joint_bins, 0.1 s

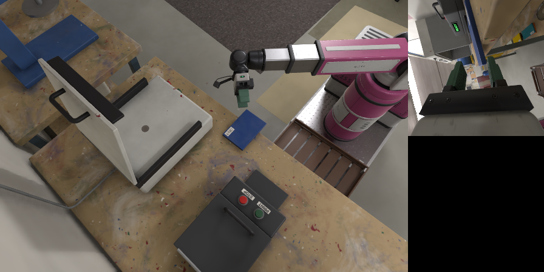R joints 46 92 92 81 79 -93 1, 563 -376 28, 67 72 -20, -13 -14 -98, 45. Camera 1055 -85 904, -29 -32 -90, -67 74 -5

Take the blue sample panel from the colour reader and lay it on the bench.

127 134 128 128 113 127 134 135
